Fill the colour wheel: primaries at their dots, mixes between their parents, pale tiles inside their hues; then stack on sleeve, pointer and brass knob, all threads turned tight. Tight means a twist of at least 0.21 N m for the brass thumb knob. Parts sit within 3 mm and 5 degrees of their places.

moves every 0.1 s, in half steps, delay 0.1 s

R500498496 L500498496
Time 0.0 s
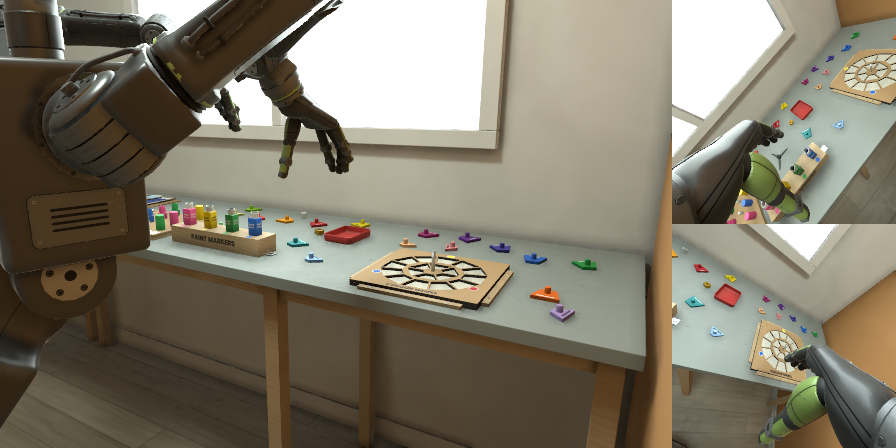C514 R488531476500600499576501565096t515488623i521606624m504606625r487607622l472604602e504461394 L430514542500600500424500435096t515512623i521394624m504394625r487393622l472396602e334463523

Lm500502500
Li498500500m500519499r500511501l500502501
R499498498 Li496500500m500544485r500542494l502524507
Li495500500m501554462r502563467l506554496
L499496498m502539457r503549448l507560467
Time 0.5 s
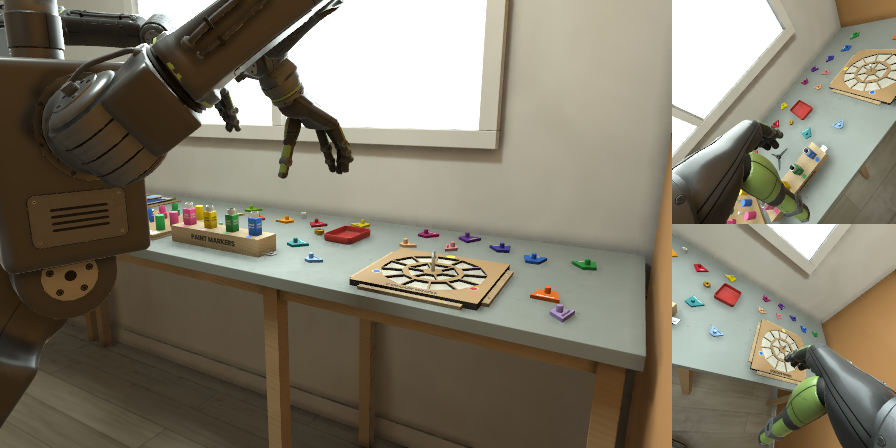C514 R488531475500600499576501565096t515488623i521606624m504606625r487607622l472604602e504461394 L430514541500600500424500435091t515512623i519395624m504418622r487412622l472404606e334463523

Li498500500m502516471l505536455
Lm501503489l501509466
Lm500501494l500499485
Lt500499500i500501500m500500495r500499495
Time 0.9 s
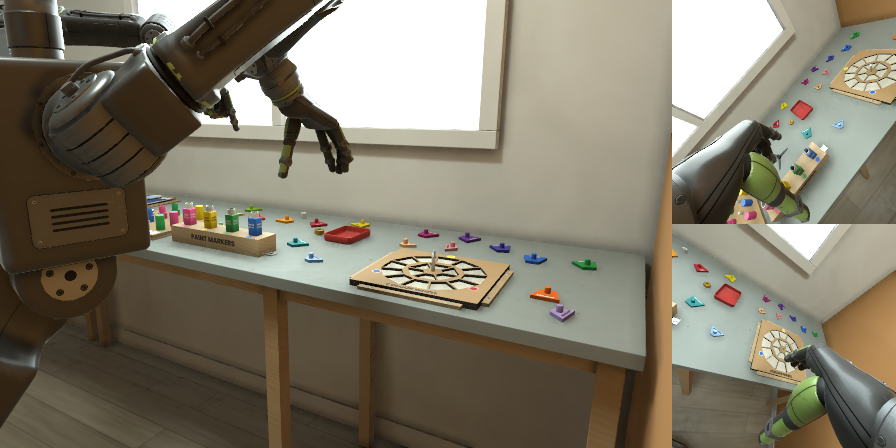C514 R488531476500600499576501565096t515488623i521606624m504606625r487607622l472604602e504461394 L430514542500600500424500435072t515512623i515395624m506456579r490461571l479462565e334464523

R510498489 L497506502500496500500t500488501i500511501l500499498
R526498477 L491518512500490500500t500485501i500513501
R552498455 L482536532500476500500t500486501i500515501
R580498427e523534398 L469558553500462500500t500487500i500514500
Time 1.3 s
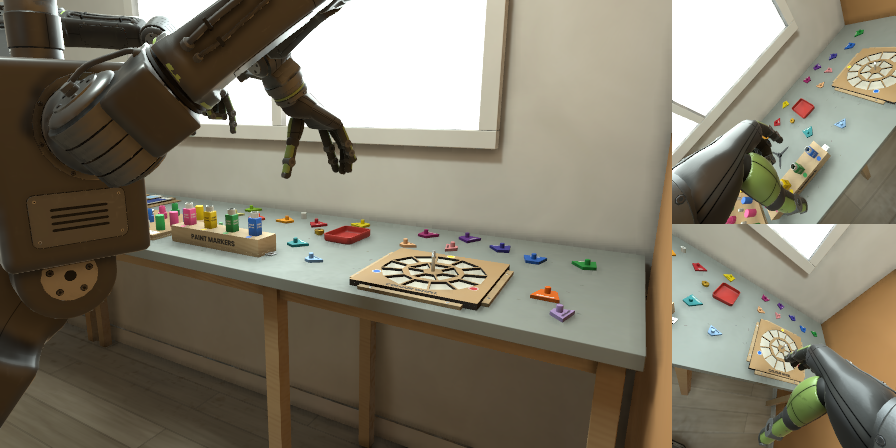C514 R490531474500600499576501565096t515488623i521606624m504606625r487607622l472604602e505462391 L429516543500600500427500432056t515502624i515405625m506456574r490460566l478461560e334464524

R593498402502500499500e517546369 L460572570501452502500t500487500i500513500
R591500387e506560354 L455576581501446502500t500487500i500512500
R577504379e493574355 L456578578502448499500t500489500i500512500
R562510374e480590361 L459580571502452499500t500491500i500512500
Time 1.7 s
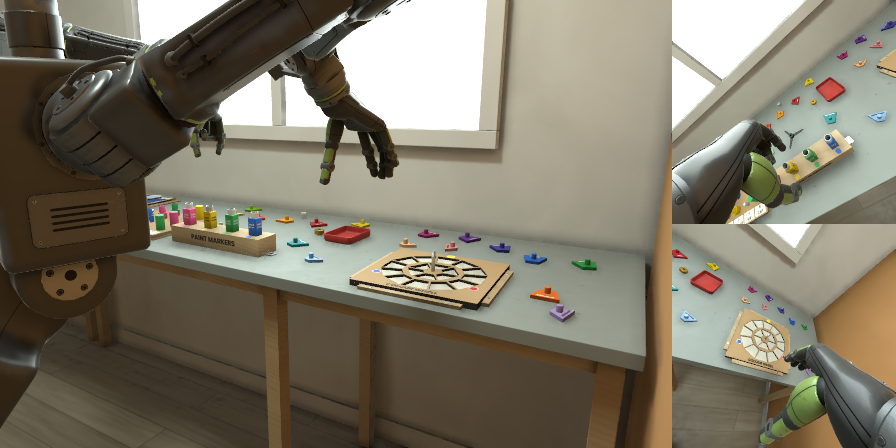C514 R509531455500600500576500565096t515488623i521606624m504606625r487607622l472604602e508472364 L421531558500600500453500412031t515485624i515422625m506456574r490460566l478461560e334467526

R547518372e467610363 L466578560501460502500t500491500i500505500
R534522373500502500500e455628378 L474572546501470502500t500501500
R520524385 L482558529503480501500t501493498i501510498m500500499r500500499l501500499
R509524402 L489542513502488499500t500499500i500501500m500500501r499500500l501500500
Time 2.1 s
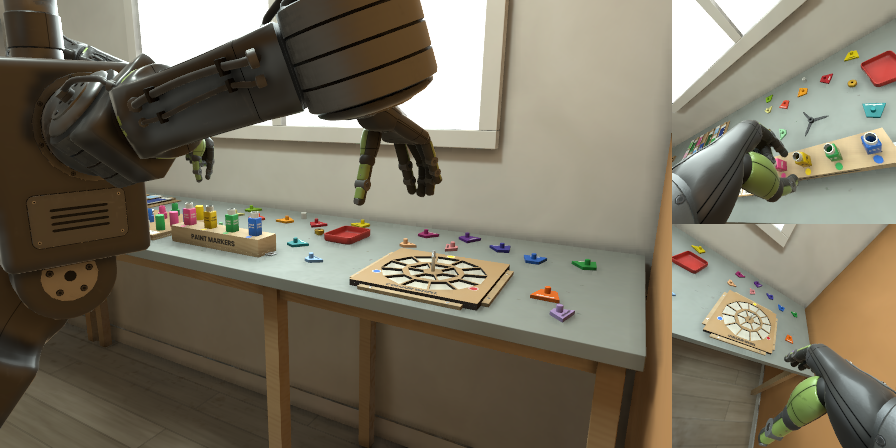C514 R519535428500600501576500565096t515488623i521606624m504606625r487607622l472604602e501496335 L414548571500600500481500402017t515476625i516431625m506456574r490460566l478461560e339472531

R501518427 L494526506500494500500t501488498i501509498m500500499r500500499l500500499
R497514453 L498514504t499499501i499497501m500500501r500500501l500501500
R498510473 L499506503t500494499i500506499m500500499r500500499l500500499
R498506489 Lt499504501i499495501m500500501r500500501l500500501
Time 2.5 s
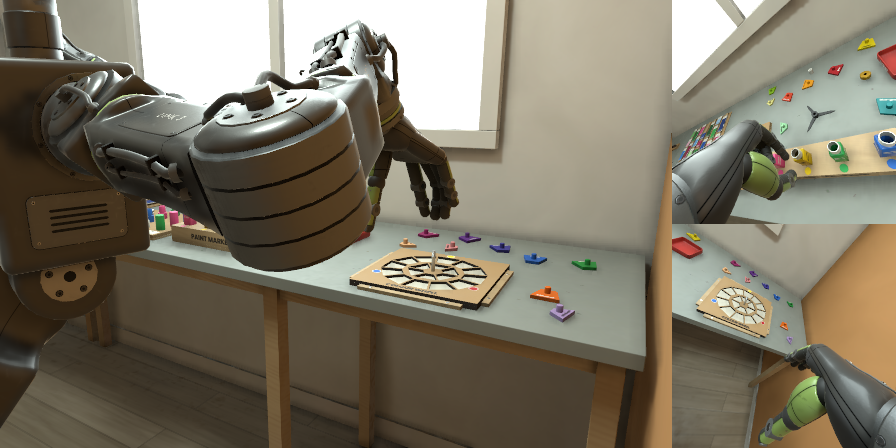C514 R520539412500600501576500565096t515488623i521606624m504606625r487607622l472604602e491513323 L413555573500600500486500401007t516469623i516438624m506457574r490460566l479461559e341474533

hold
L499498498
hold
R499498498
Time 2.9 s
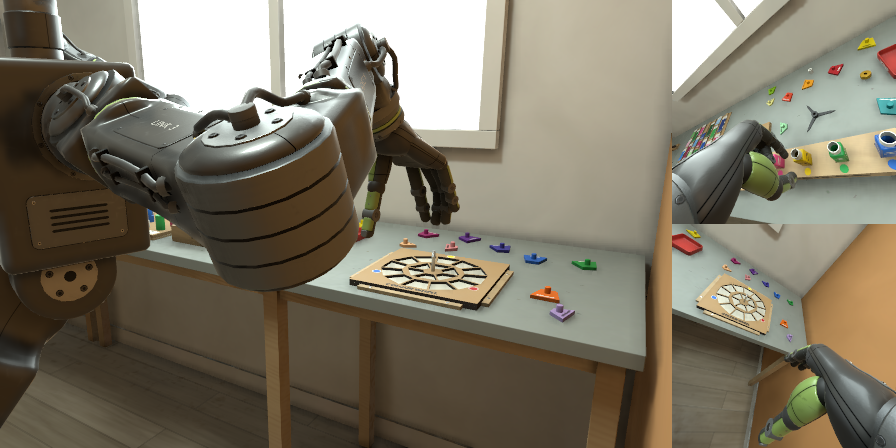C514 R520540410500600500576500565096t515488623i521606624m504606625r487607622l472604602e490515322 L413555573500600500486500401012t515472624i515434625m506456575r490460566l478461560e341474534

hold
hold
hold
L500496500
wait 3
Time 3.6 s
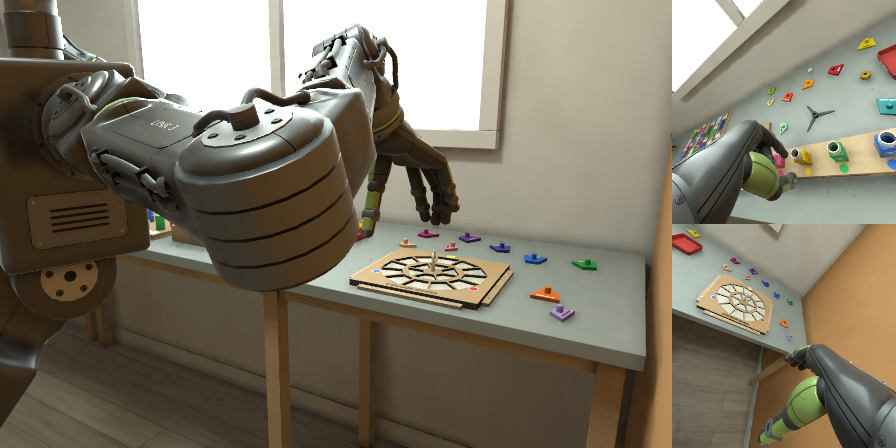C514 R520540410500600500576500565096t515488623i521606624m504606625r487607622l472604602e490515322 L413555573500600500486500401013t515473624i515434625m506456575r490460566l478461560e341474533

B503501496
B512503484
R501498502 B524507468
R506500506500500500500 B535509453
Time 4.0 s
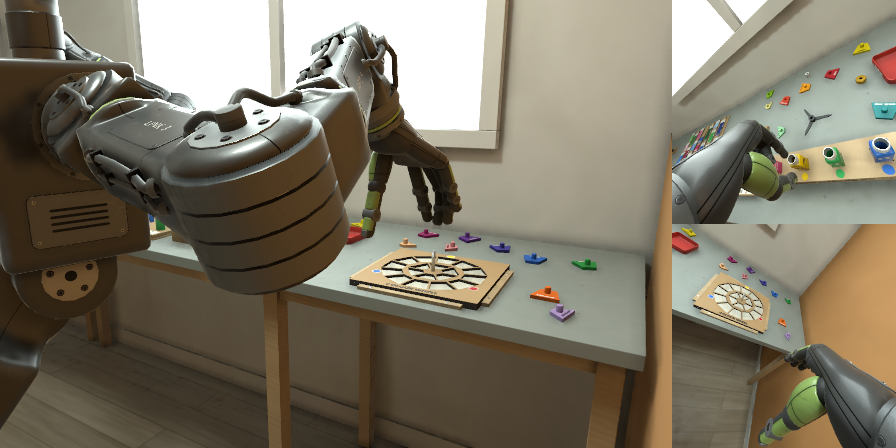C514 R521540408500600501578500562096t515488623i521606624m504606625r487607622l472604602e489515322 L418554575500600501483501401013t515473624i515434625m506456575r490460566l478461560e344474536

B544511442
B550512435
B553513430
B552512430
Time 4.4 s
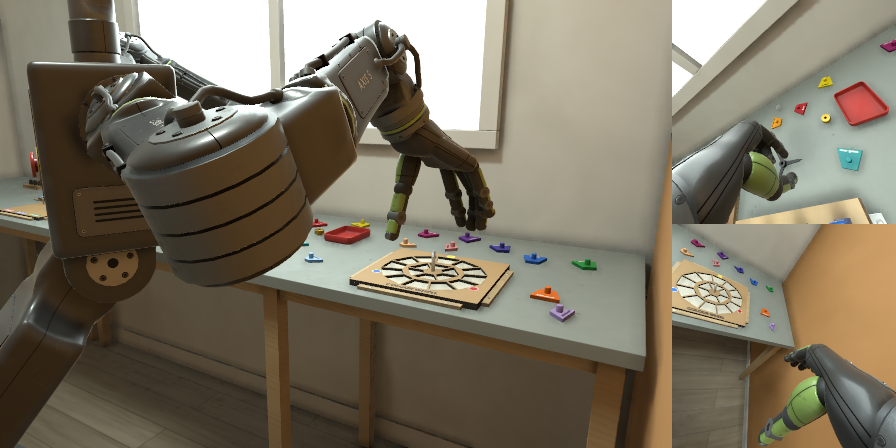C514 R530540403500600500588500547096t515488623i521606624m504606625r487607622l472604602e483515323 L459555586500600500466500406013t515473624i515434625m506456575r490460566l478461560e376474558

B550512433
B544511441
B535509453
B525506466
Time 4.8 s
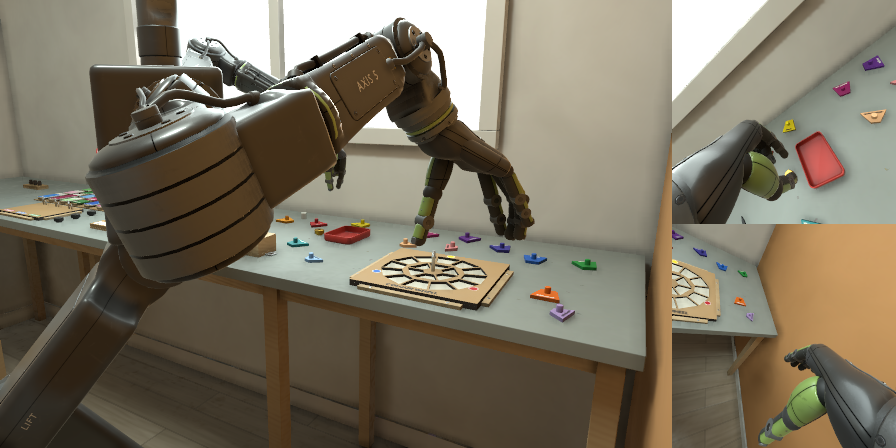C514 R538540395500600500596500530096t515488623i521606624m504606625r487607622l472604602e475515325 L503555588499600500448500414013t515473624i515434625m506456575r490460567l478461560e417474577

L492494495 B513503482
hold
hold
hold
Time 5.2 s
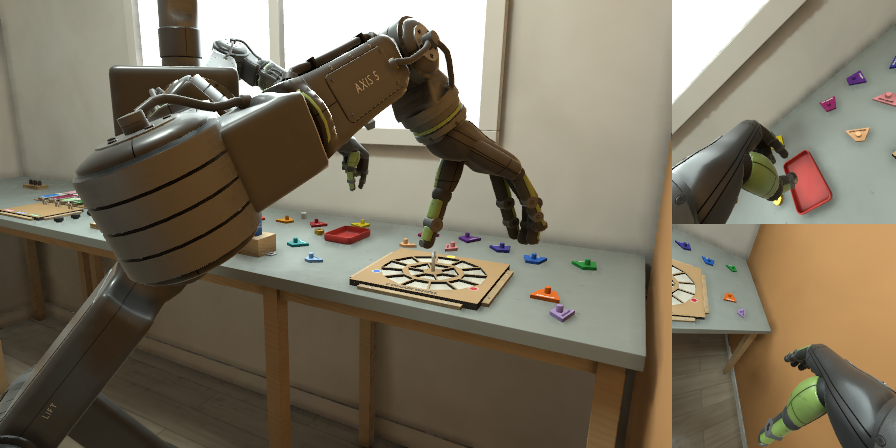C514 R539540392500600500597500525096t515488623i521606624m504606625r487607622l472604602e472516326 L514555586500600500444500417013t515473624i515434625m506456575r490460567l478461560e431474581

hold
hold
hold
hold
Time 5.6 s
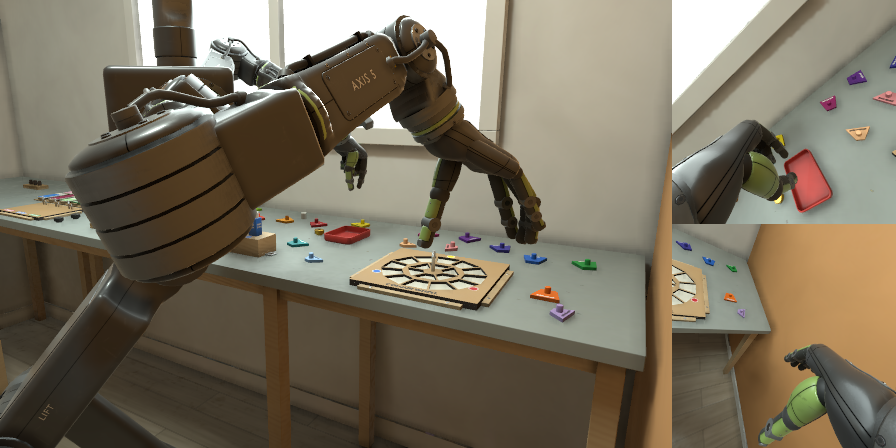C514 R539540392500600500597500525096t515488623i521606624m504606625r487607622l472604602e473515326 L513555586500600500444500417013t515473624i515434625m506456575r490460567l478461560e431474581

hold
hold
L498498501
L494494510502496499500
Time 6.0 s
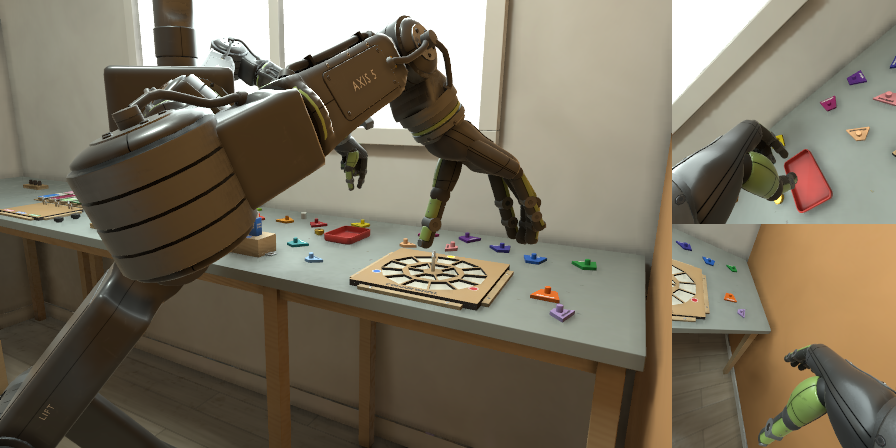C514 R539540392500600500597500525096t515488623i521606624m504606625r487607622l472604602e473515326 L513555586500600500444500417013t515473624i515434625m506456575r490460567l478461560e431474581

L487486529503492498500e478514506
L477480544505486497500e461524512
L467478554507482496500e453536514
L460478561507478496500e448548515
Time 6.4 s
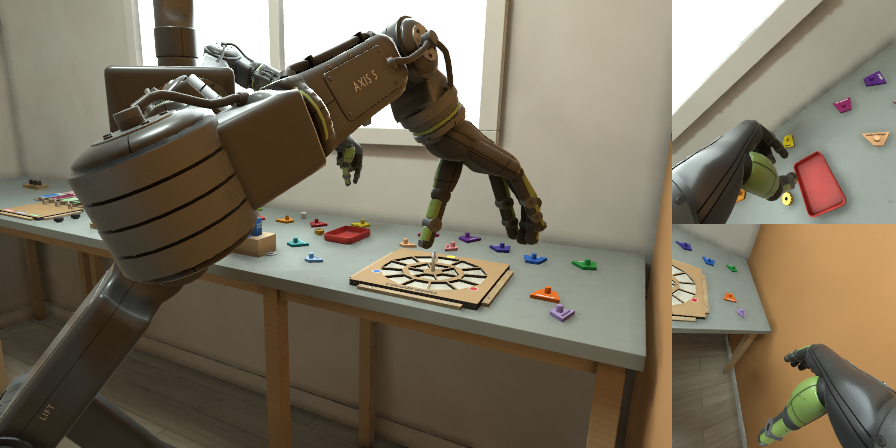C514 R539540392500600500597500525096t515488623i521606624m504606625r487607622l472604602e473515326 L510552593502600503451503413013t515473624i515434625m506456575r490460567l478461560e427477582

L455482562505474497500e446560516
L455488557503474498500e455572515
L459496545500476500500e466578513
L467506531498478501500e478582511
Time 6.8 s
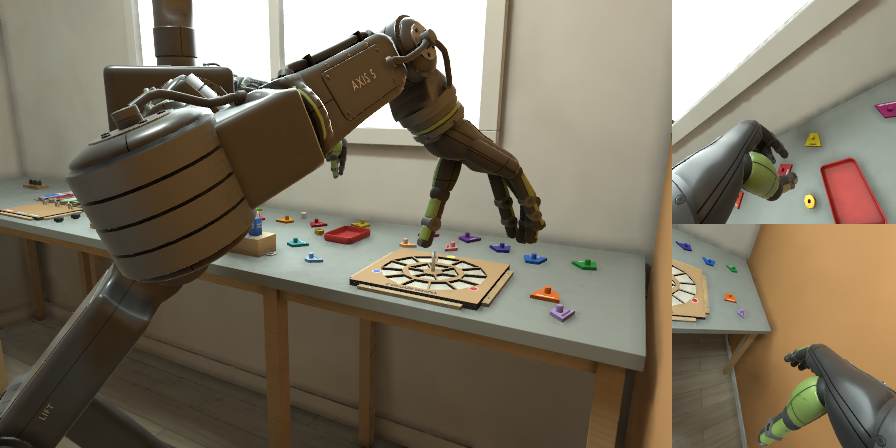C514 R539540392500600500597500525096t515488623i521606624m504606625r487607622l472604602e473515326 L500549606503600506468507406013t515473624i515434625m506456575r490460567l478461560e416490586

L476510519497482502500e491582508
L485512509495484503500e500576504
L493510500495488503500e510564506
L499510494495492503500
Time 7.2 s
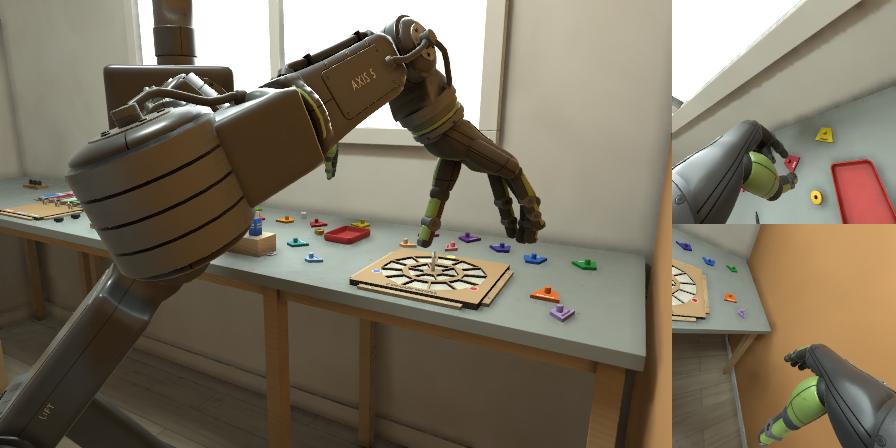C514 R539540392500600500597500525096t515488623i521606624m504606625r487607622l472604602e473515326 L496551609501600503481503402013t515473624i515434625m506456575r490460567l478461560e413507588

L502506492497496502500
L501502495498498501500
hold
hold
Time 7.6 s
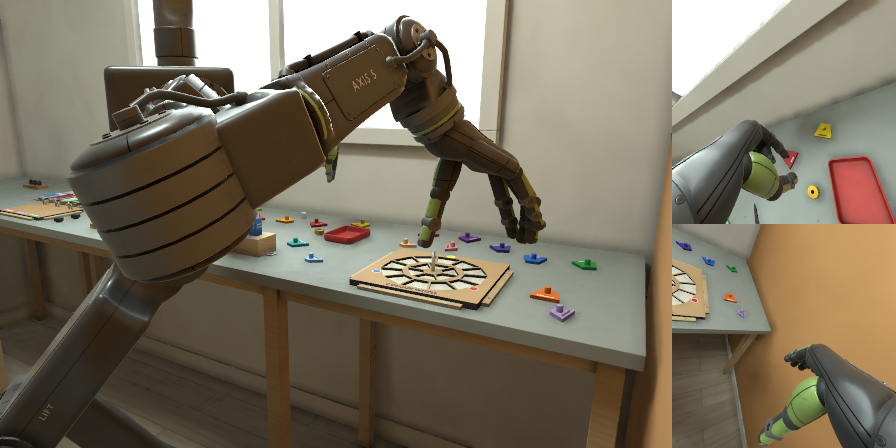C514 R539540392500600500597500525096t515488623i521606624m504606625r487607622l472604602e473515326 L496553608500600500483500401013t515473624i515434625m506456575r490460567l478461560e416515588

hold
L507498508500508500500
L512498521500520500500
L520500537498536501500
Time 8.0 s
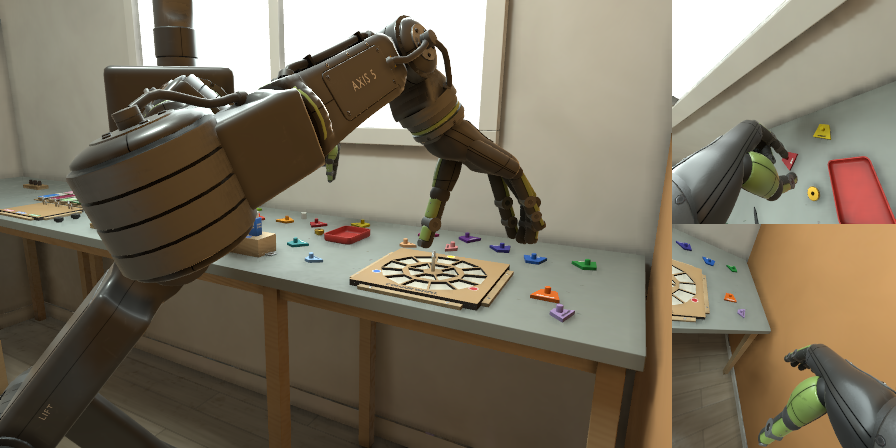C514 R539540392500600500597500525096t515488623i521606624m504606625r487607622l472604602e473515326 L497553609500600500479500402013t515473624i515434625m506456575r490460567l478461560e416515588

L526502547498552501500
L524510551499564498500e480414493
L516518554501570497500e484432493
L504526549501568497500e490464494
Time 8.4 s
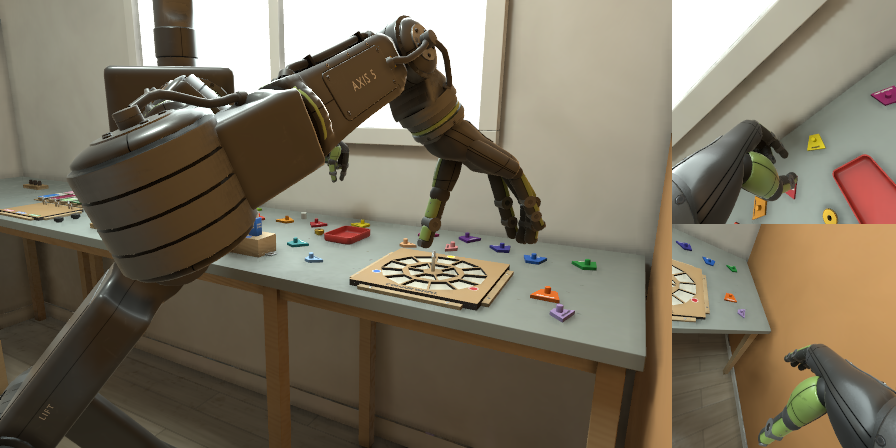C514 R539540392500600500597500525096t515488623i521606624m504606625r487607622l472604602e473515326 L501555619499600499442499418013t515473624i515434625m506456575r490460567l478461560e412503587

L495536543501564497500e493486497
L482540536501560497500
L475540532501558497500
L465540528502556499500
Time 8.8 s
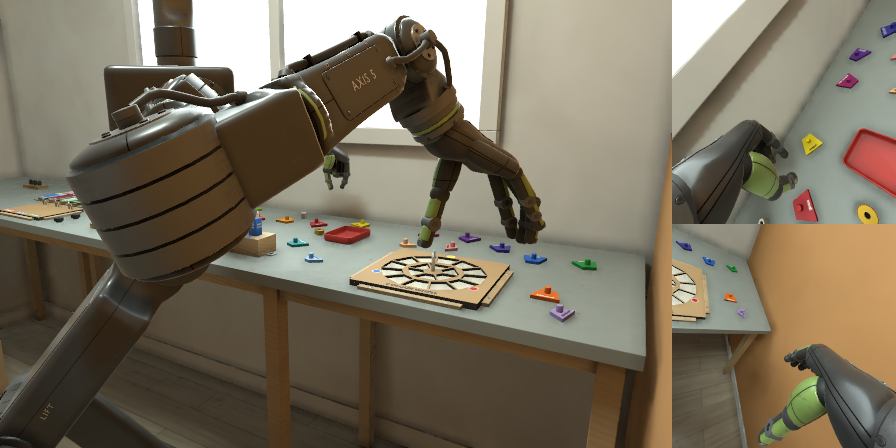C514 R539540392500600500597500525096t515488623i521606624m504606625r487607622l472604602e473515326 L499563628499600499411499454013t515473624i515434625m506456575r490460567l478461560e411499587

L458544523500556500500
L452546522500554500500
L455544515501548497500
L462540511501536497500
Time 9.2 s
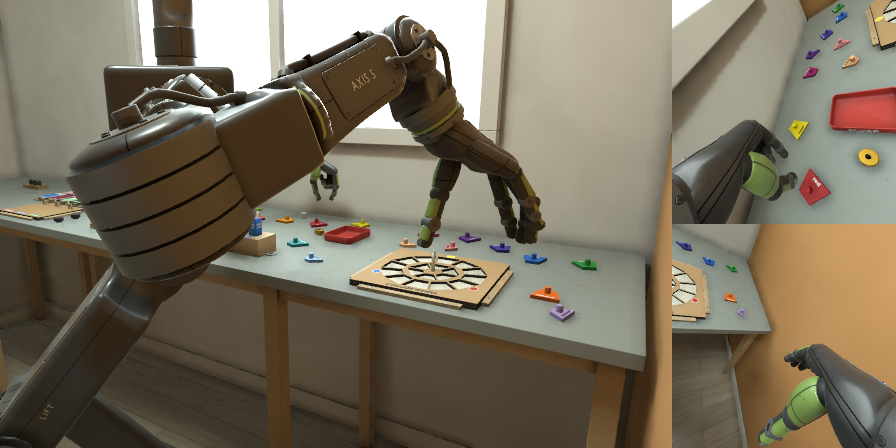C514 R539540392500600500597500525096t515488623i521606624m504606625r487607622l472604602e473515326 L490573634499600500400499492013t515473624i515434625m506456575r490460567l478461560e411505587

L473532505500524500500
L484524500501514502500
L493512500
L497504499500502500500
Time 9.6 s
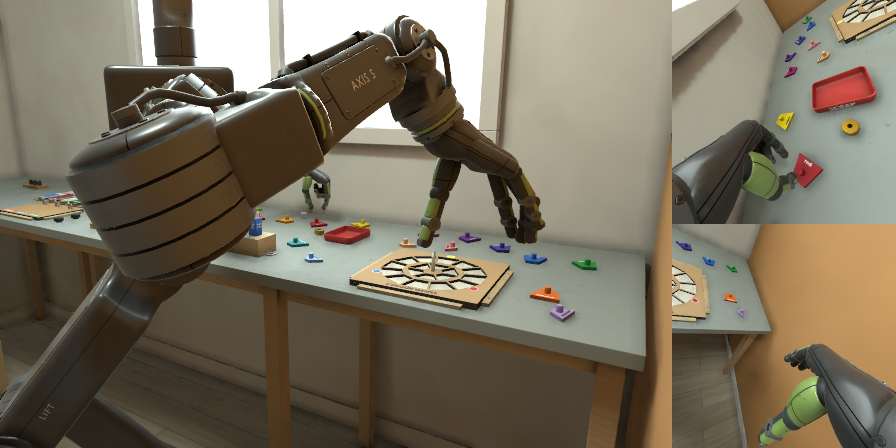C514 R539540392500600500597500525096t515488623i521606624m504606625r487607622l472604602e473515326 L485579635500600500400500507013t515473624i515434625m506456575r490460567l478461560e413509588

L501500497
hold
hold
hold
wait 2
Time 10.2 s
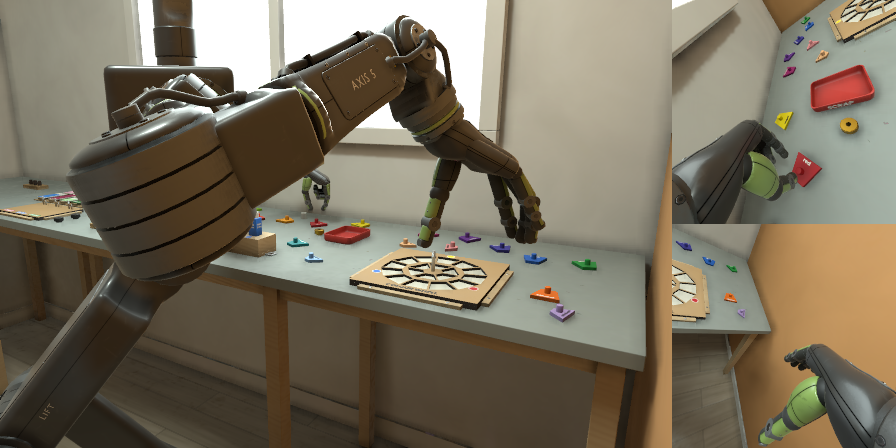C514 R539540392500600500597500525096t515488623i521606624m504606625r487607622l472604602e473515326 L484580635500600500400500508013t515473624i515434625m506456575r490460567l478461560e413510588

hold
L501496497
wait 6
L498508501
L497520502
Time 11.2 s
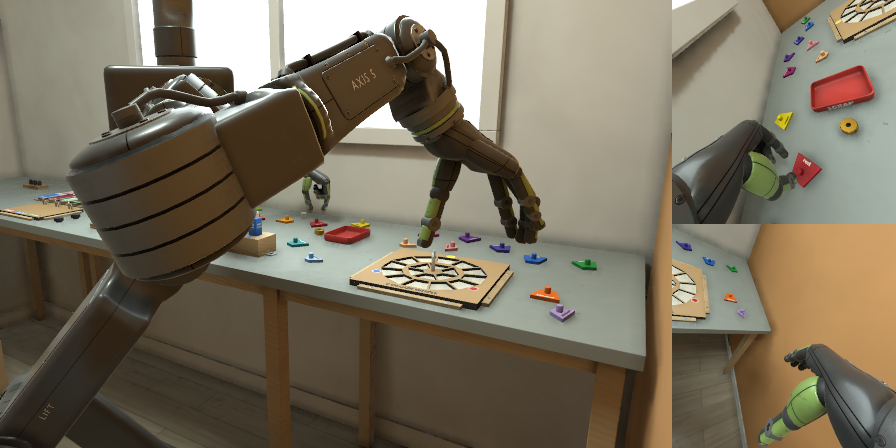C514 R539540392500600500597500525096t515488623i521606624m504606625r487607622l472604602e473515326 L484580635500600500400500508013t515473624i515434625m506456575r490460567l478461560e413510588

L496530500
L498532501
L500528500
L499522498t500494500i500505500
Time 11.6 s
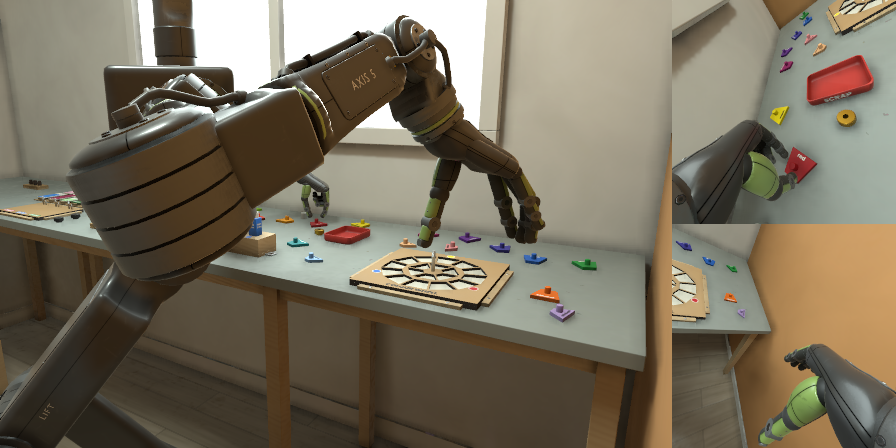C514 R539540392500600500597500525096t515488623i521606624m504606625r487607622l472604602e473515326 L484587635500600499400500508013t515473624i515434625m506456575r490460567l478461560e414513588

L499512498
L501506497t500494500i500505500
Lt500495500i500505500
Lt500495500i500505500
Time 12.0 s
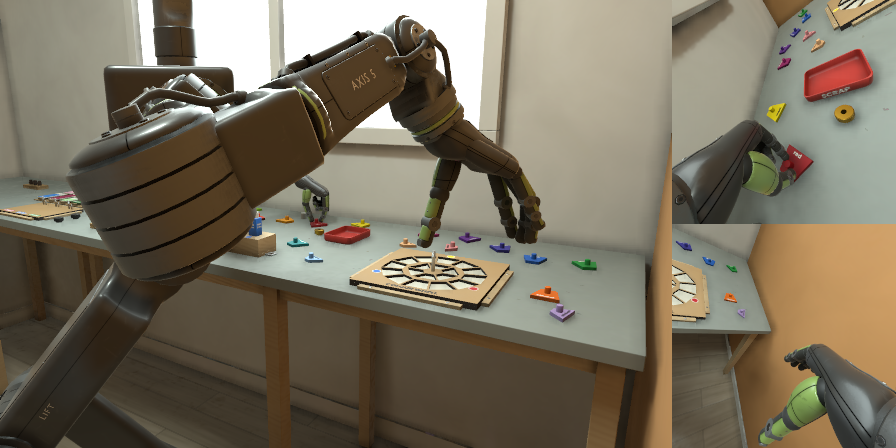C514 R539540392500600500597500525096t515488623i521606624m504606625r487607622l472604602e473515326 L484589635500600500400500508004t515467625i515439626m506457575r490460567l478461560e415515588

Lt500495500i501506500
Lt500497499i500504499r500500499l501500499
Lt501493497i501507497m500500498r500500498l501500498
Lt501491496i502509496m500500497r500500497l501500497
L502494499t501491497m500500497r500500497
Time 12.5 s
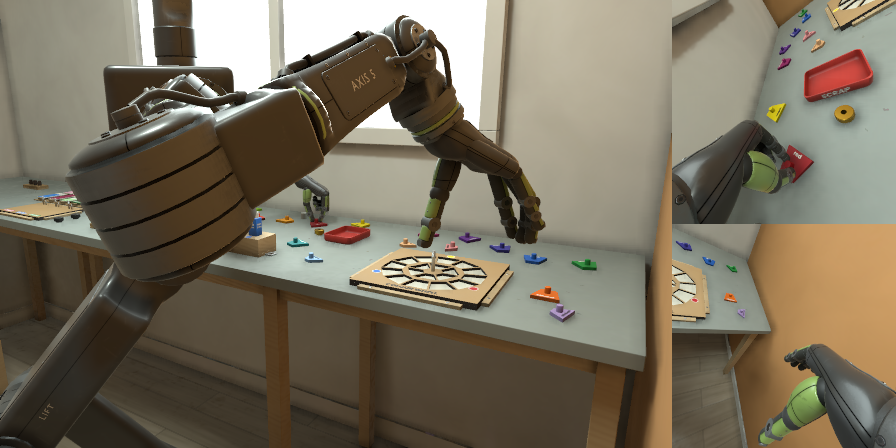C514 R539540392500600500597500525096t515488623i521606624m504606625r487607622l472604602e473515326 L484589635500600500400500508001t515465625i516442626m506456574r490460566l479461559e415515588

L509472495t501490497m500500497r500500497l501500497
L522442489m500500497r500500497
L550416475m500500497r500500497l500500498
L581404456m500500497r500500497l500500498
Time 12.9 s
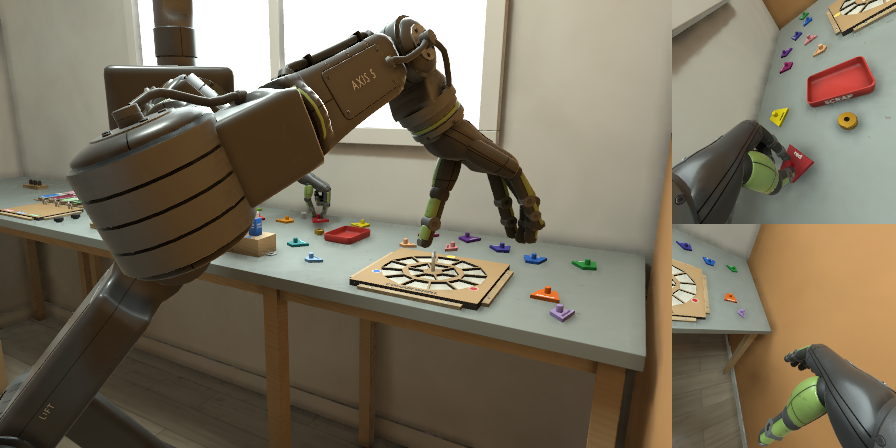C514 R539540392500600500597500525096t515488623i521606624m504606625r487607622l472604602e473515326 L486584634500600500400500508000t515464624i516442625m506456570r490460562l479461556e414513588

L600420433500498500500
L600448414m500500497r500499497l500499498
L587474397497496499500
L571490385m500500497l500499498
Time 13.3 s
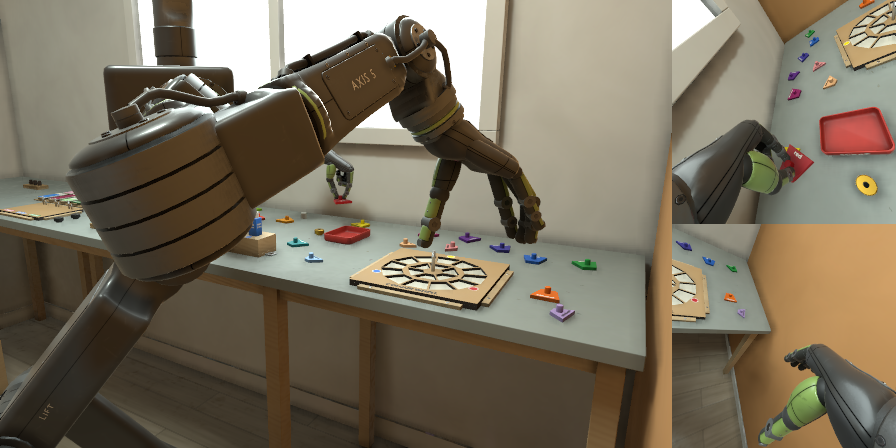C514 R539540392500600500597500525096t515488623i521606624m504606625r487607622l472604602e473515326 L505568621500600499400500507000t515464624i516442625m507456567r490460559l479460553e418515588

L554498377496498498500
L545498373496498498500m500499498r499499499l500499499
L539498370497496499500
L536500369
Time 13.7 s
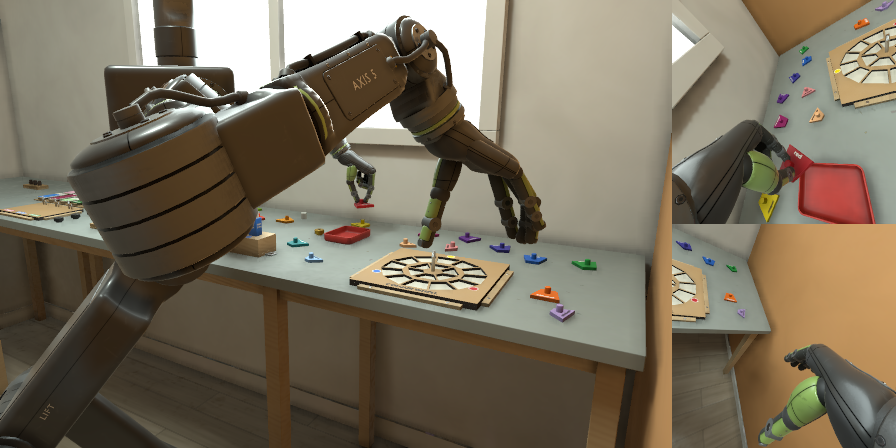C514 R539540392500600500597500525096t515488623i521606624m504606625r487607622l472604602e473515326 L519567595501600498400501505000t515464624i516442625m507456564r490459557l478459551e420518588

L536500369497498499500r500498499
L537498375496498498500
L540500376496496498500
L542500379
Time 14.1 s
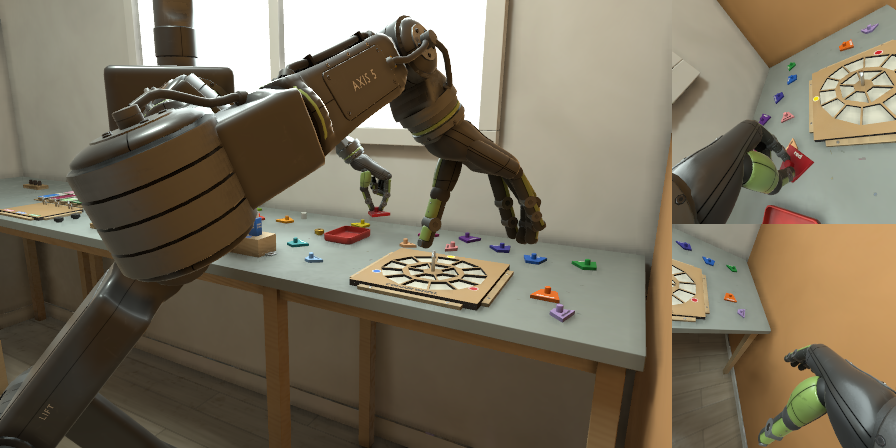C514 R539540392500600500597500525096t515488623i521606624m504606625r487607622l472604602e473515326 L527567567502600496400502504000t515464624i516442625m507455563r490457556l478459551e429526587

L549498382497498499500e589552473
L551498383497498499500e600546464
L555500386497496499500
L558500386
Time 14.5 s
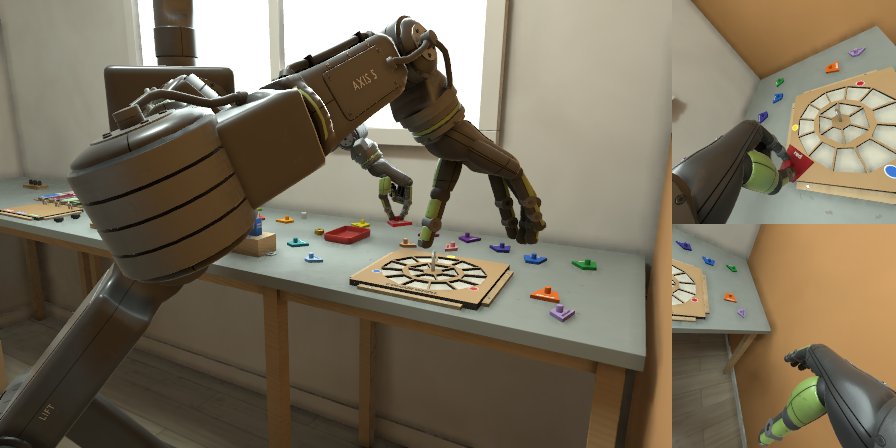C514 R539540392500600500597500525096t515488623i521606624m504606625r487607622l472604602e473515326 L538567541502600495400502501000t515464624i516442625m507455563r490457556l478459551e448537581

L559498388499498498500
L559498388499498498500
L556504394499498498500
L553514401498498497500t502491498
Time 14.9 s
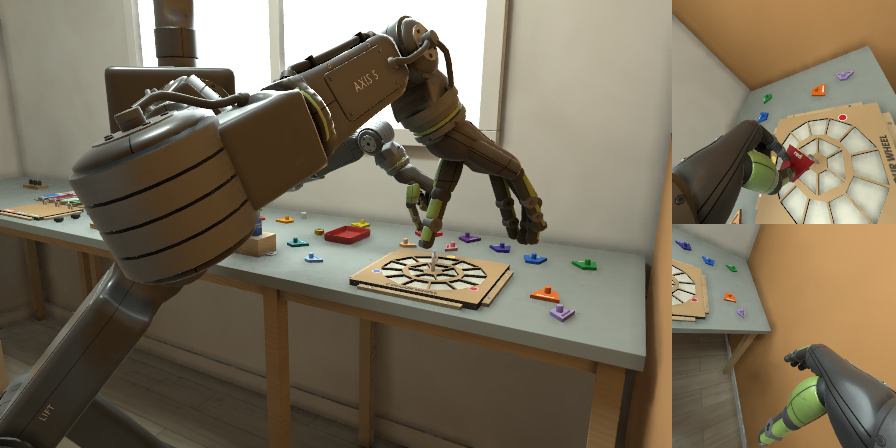C514 R539540392500600500597500525096t515488623i521606624m504606625r487607622l472604602e473515326 L551567516503600493400503499000t515464624i516442625m507455563r490457556l478459551e470545567

L544536418
L535554435497498499500
L523556456e514520461
L512546474e505514476
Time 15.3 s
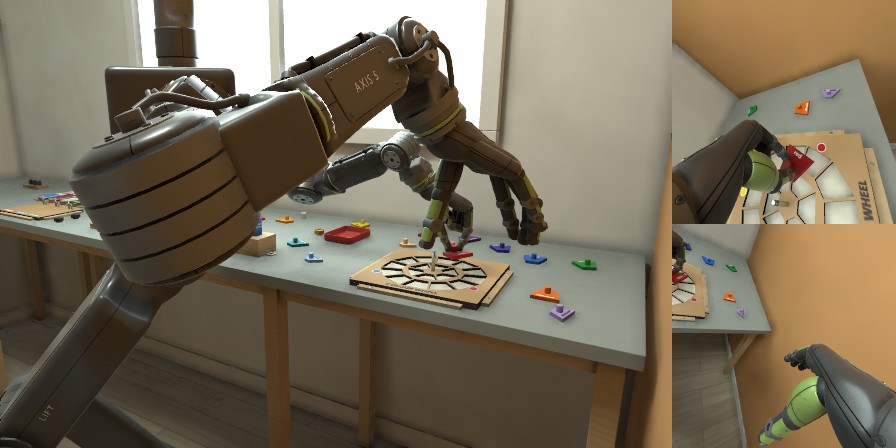C514 R539540392500600500597500525096t515488623i521606624m504606625r487607622l472604602e473515326 L562575497503600493400503498000t516464625i516442625m507455563r490457556l478459551e482550552

L503530489e500510488
L501516497
L498504501
hold
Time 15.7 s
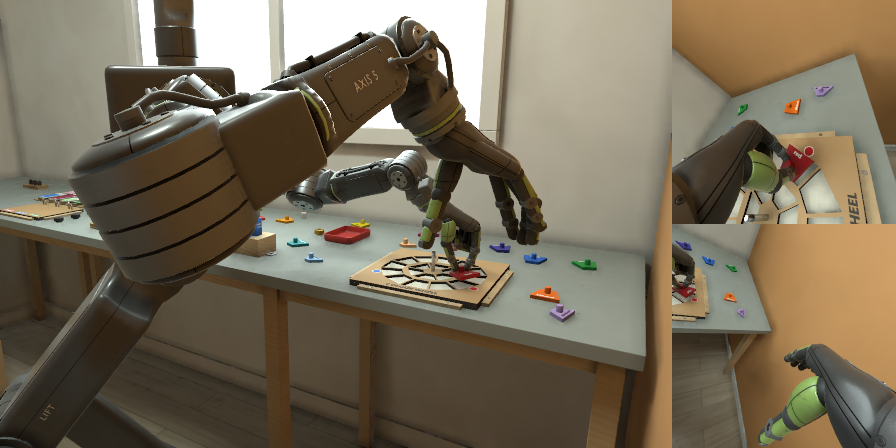C514 R539540392500600500597500525096t515488623i521606624m504606625r487607622l472604602e473515326 L564583494503600492400503498000t516464625i516442625m507455563r490457556l478459551e482552549

hold
hold
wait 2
L496498505
hold
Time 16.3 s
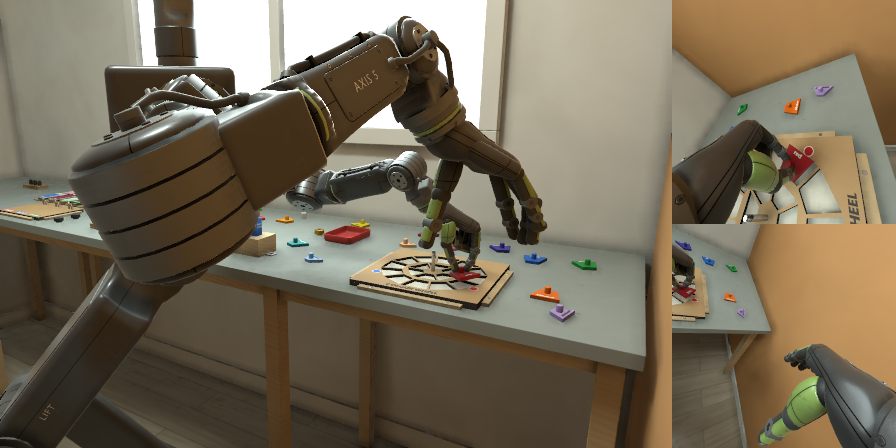C514 R539540392500600500597500525096t515488623i521606624m504606625r487607622l472604602e473515326 L564583494504600492400503498000t516464625i516442625m507455563r490457556l478459551e482552549

hold
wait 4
L497502499
L496508498501498497500
L496510498
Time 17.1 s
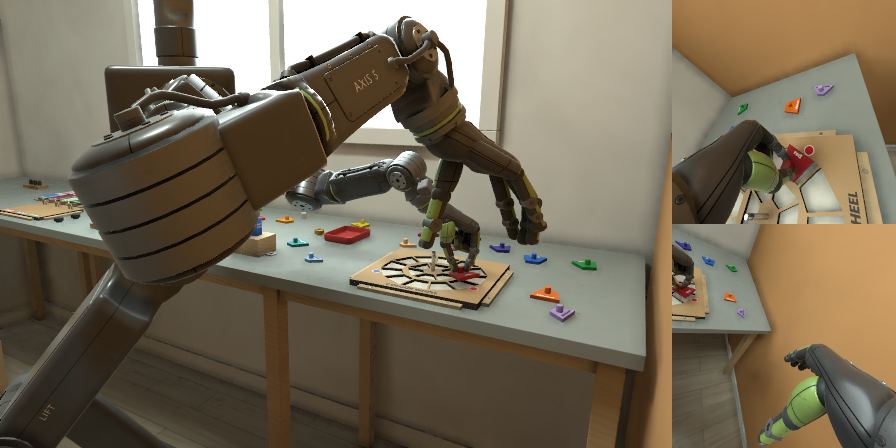C514 R539540392500600500597500525096t515488623i521606624m504606625r487607622l472604602e473515326 L563583494504600492400503498000t516464625i516442625m507455563r490457556l478459551e482552549

L497508499
L498508501
L499508503
L496504505
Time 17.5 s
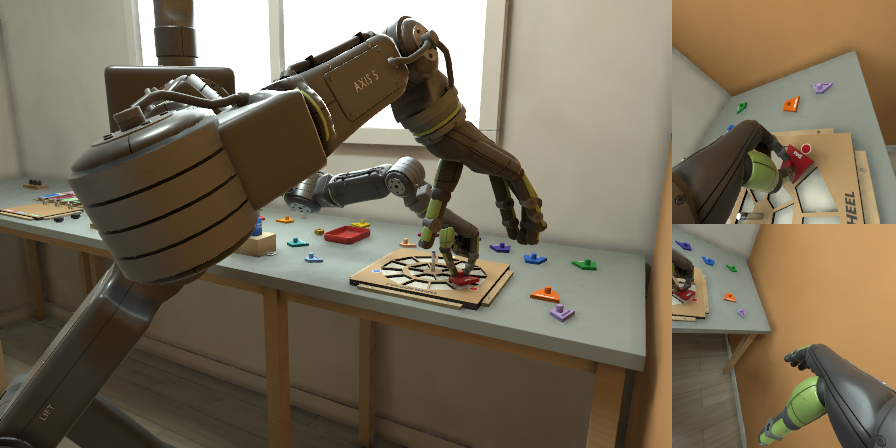C514 R539540392500600500597500525096t515488623i521606624m504606625r487607622l472604602e473515326 L563586493505600493400504497000t516464625i516442625m507455563r490457556l478459551e481553548

L495500508
L498500504505500504500
L499502498511500507500
L501504497510500506500
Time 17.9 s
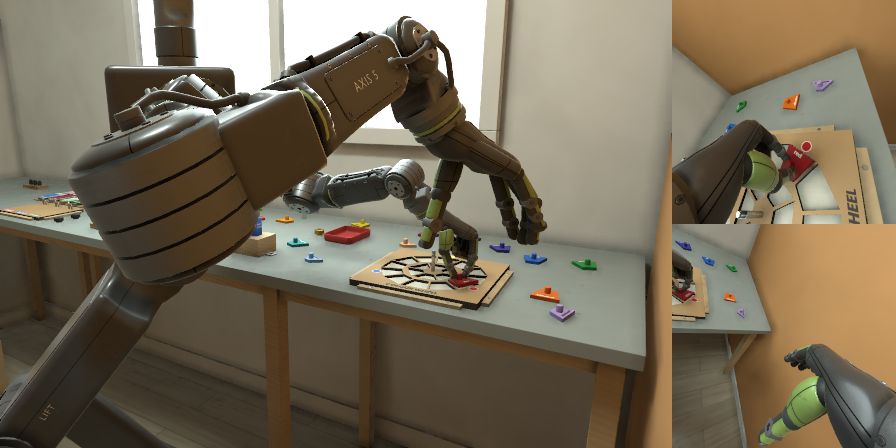C514 R539540392500600500597500525096t515488623i521606624m504606625r487607622l472604602e473515326 L563587494504600494400503497000t516464625i516441625m507455563r490457556l478459551e481553548

L501504497507500503500
hold
hold
hold
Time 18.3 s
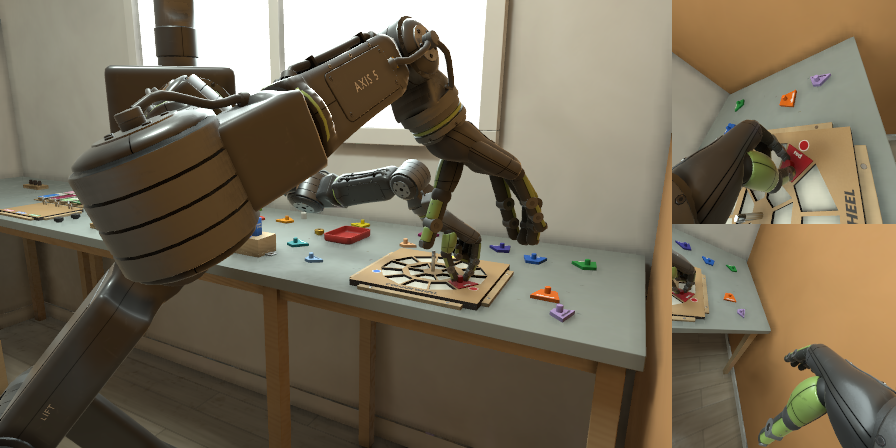C514 R539540392500600500597500525096t515488623i521606624m504606625r487607622l472604602e473515326 L563588494500600499400500497000t516464625i516441625m507455563r490457556l478459551e483553546

hold
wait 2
L498498501500498500500t500495499i500505499
Lt500501500i500501500
Lt500502500i500498500
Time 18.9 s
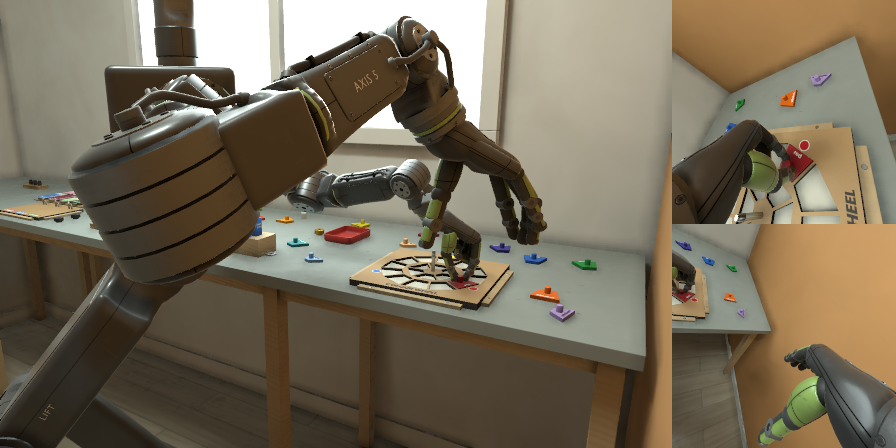C514 R539540392500600500597500525096t515488623i521606624m504606625r487607622l472604602e473515326 L563588494500600500400500496001t516464625i516441626m507455563r490457556l478459551e483553546

L497494502t500504500i500496500
L493470509500498500500t501504500i500495500
L489444521500494500500t500504500i499497500m500500502r500501501l500501501
L475422548500486500500m500499504r500501502l501502503
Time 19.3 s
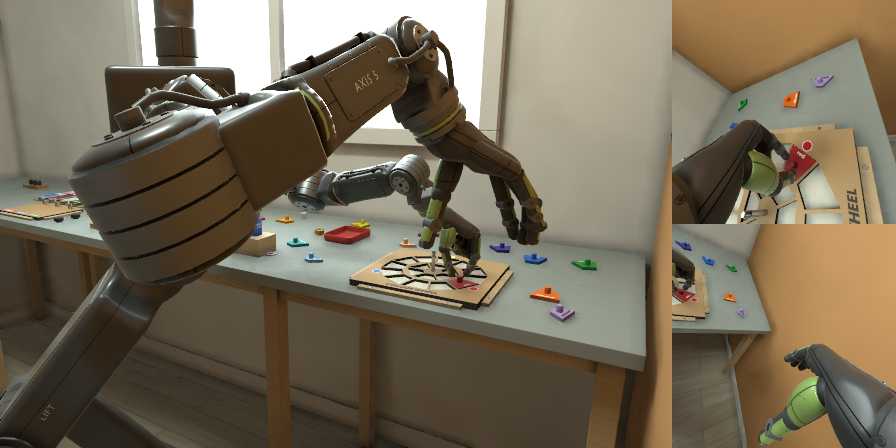C514 R539540392500600500597500525096t515488623i521606624m504606625r487607622l472604602e473515326 L563584495500600500400500495008t516468625i516436626m507455563r490457556l478459551e484552547

L461418575500476500500t499504500i499498500m500500505r500502506l501502505
L450440600500468500500m500501505r500501504e469476561
L443466615501462502500m500500504r500502504
L441486624501460502500m500500502r500502503l500500502
